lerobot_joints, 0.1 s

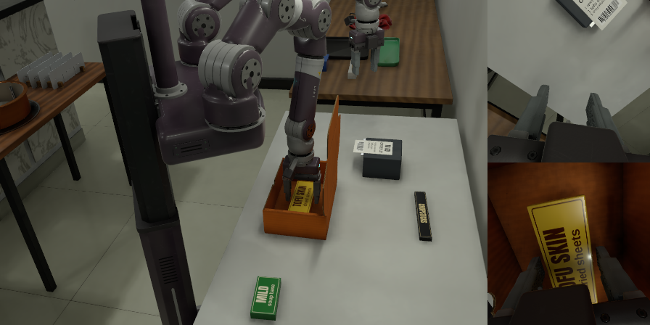R joints -35 54 47 95 2 -17 -26, 257 -52 839, 1 0 -100, 86 -50 1, 71. L joints 3 48 15 69 0 48 -92, 564 213 1071, 0 0 -100, -100 0 0, 51. Torso joints 882. Base. Camera -111 -1099 1666, 16 83 -53, 97 -25 -8
{"right_j1.pos": -35.4, "right_j2.pos": 54.3, "right_j3.pos": 46.9, "right_j4.pos": 94.9, "right_j5.pos": 1.7, "right_j6.pos": -16.6, "right_j7.pos": -26.0, "right_grip.pos": 75, "left_j1.pos": 2.6, "left_j2.pos": 48.5, "left_j3.pos": 14.7, "left_j4.pos": 68.7, "left_j5.pos": -0.1, "left_j6.pos": 47.8, "left_j7.pos": -92.5, "left_grip.pos": 55, "t1.pos": 881.7, "forward.pos": 0.0, "left.pos": 0.0, "turn_left.pos": 0.0}

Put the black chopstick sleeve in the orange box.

{"right_j1.pos": -35.5, "right_j2.pos": 51.4, "right_j3.pos": 46.9, "right_j4.pos": 97.3, "right_j5.pos": 1.7, "right_j6.pos": -16.1, "right_j7.pos": -26.1, "right_grip.pos": 75, "left_j1.pos": 2.6, "left_j2.pos": 48.4, "left_j3.pos": 14.7, "left_j4.pos": 68.8, "left_j5.pos": -0.1, "left_j6.pos": 47.8, "left_j7.pos": -92.5, "left_grip.pos": 55, "t1.pos": 881.7, "forward.pos": -0.1, "left.pos": 0.0, "turn_left.pos": 0.0}
